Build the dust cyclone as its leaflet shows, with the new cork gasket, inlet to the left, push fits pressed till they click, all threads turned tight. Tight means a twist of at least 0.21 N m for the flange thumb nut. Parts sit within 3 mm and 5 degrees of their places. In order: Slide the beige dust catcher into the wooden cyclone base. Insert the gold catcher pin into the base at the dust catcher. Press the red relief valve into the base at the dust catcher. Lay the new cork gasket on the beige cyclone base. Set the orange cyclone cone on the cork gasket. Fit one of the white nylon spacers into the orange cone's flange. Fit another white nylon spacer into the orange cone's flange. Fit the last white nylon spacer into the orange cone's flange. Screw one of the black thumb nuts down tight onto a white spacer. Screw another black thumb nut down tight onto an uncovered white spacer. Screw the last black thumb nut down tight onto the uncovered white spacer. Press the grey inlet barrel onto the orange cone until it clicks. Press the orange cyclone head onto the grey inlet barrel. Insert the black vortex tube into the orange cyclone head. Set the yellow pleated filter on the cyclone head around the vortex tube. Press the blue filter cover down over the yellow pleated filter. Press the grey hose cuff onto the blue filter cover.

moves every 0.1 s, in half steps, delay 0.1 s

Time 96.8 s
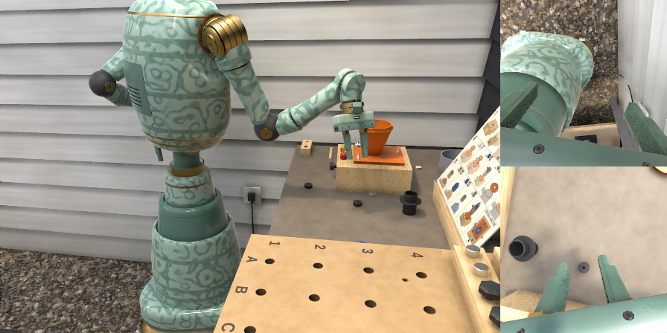C523 R569624547508593464402501480036e505610587 L404671688510599494556499583110e361580641

R480490376
R458492380
R440494386499500499500
R424496396e450508435
R414496405
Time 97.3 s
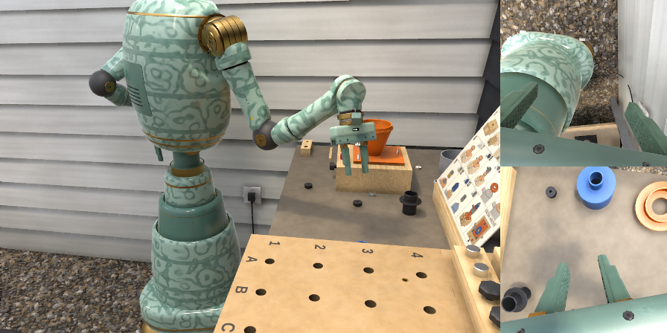C523 R558623519509593464402501480036e502610572 L404671688510599494556499583110e361580641

R408496408
R407498409
R407498409
R407500409
R412500415
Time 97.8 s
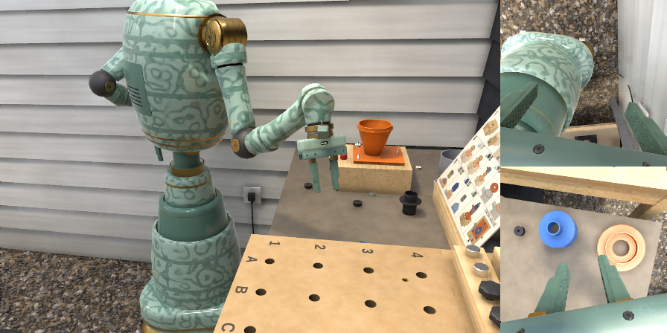C523 R531622492509593464402501480036e483610555 L404671688510599494556499583110e361580641

R422498423
R437498439
R455498458
R477498478
hold
